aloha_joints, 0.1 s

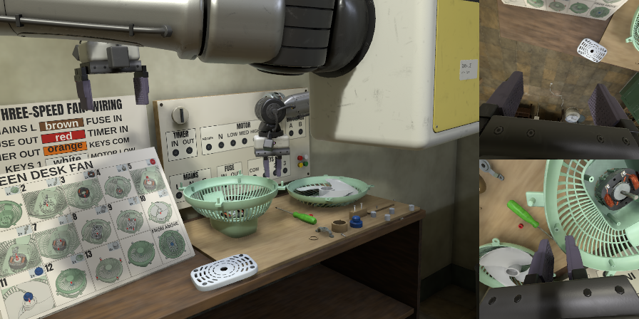R joints 71 38 -89 101 -107 82 -79, 506 -160 163, 0 0 -100, 59 81 1, 20. L joints 103 66 -90 123 101 -97 58, 416 306 403, 0 0 -100, 0 -100 0, 94. Torso joints 431. Base. Camera -314 591 431, 77 -60 -20, -62 -78 -6
[1.797, 1.146, -1.571, 2.144, 1.763, -1.693, 1.011, 1.00, 1.243, 0.657, -1.558, 1.763, -1.866, 1.434, -1.384, 0.22, 0.431, 0.000, 0.000, 0.000]

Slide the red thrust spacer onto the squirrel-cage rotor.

[1.797, 1.146, -1.571, 2.144, 1.762, -1.694, 1.010, 1.00, 1.241, 0.744, -1.594, 1.812, -1.870, 1.387, -1.742, 0.22, 0.431, 0.000, 0.000, 0.000]
